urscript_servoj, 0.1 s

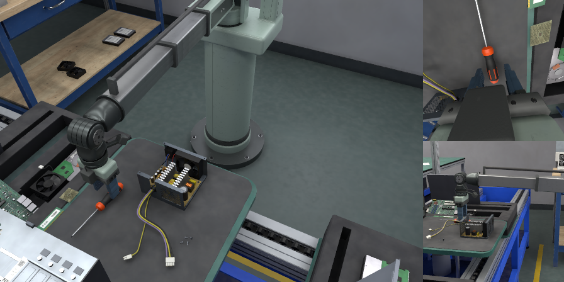R joints -6 93 243 288 0 -93 9, 1074 107 67, 0 0 -100, -5 -100 0, 48. Camera 1458 640 855, -62 -32 -72, -46 89 -1
servoj([-0.1043, 1.6308, 0.243, 0.288, -0.0019, -1.6302, 0.1555])
rq_move(125)

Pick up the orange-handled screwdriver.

servoj([-0.1052, 1.6269, 0.243, 0.288, -0.0018, -1.6265, 0.1565])
